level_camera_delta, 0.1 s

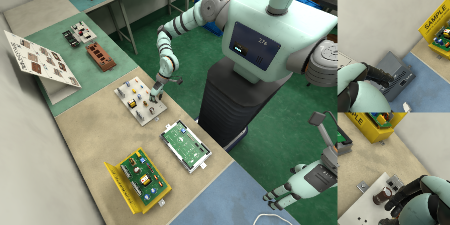R -105 696 464, -4 100 -3, -76 -5 -65, 13, tips 13 26 105, 18 52 105, 3 52 106. L 235 421 32, 0 100 0, 78 0 63, 81, tips 13 10 103, 18 -89 104, 3 -90 105. Base. Camera 767, -6 87 48, 100 7 0

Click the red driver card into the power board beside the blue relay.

R473504535500501500499t500500500i500500500m500500500 L500500500 B500500500
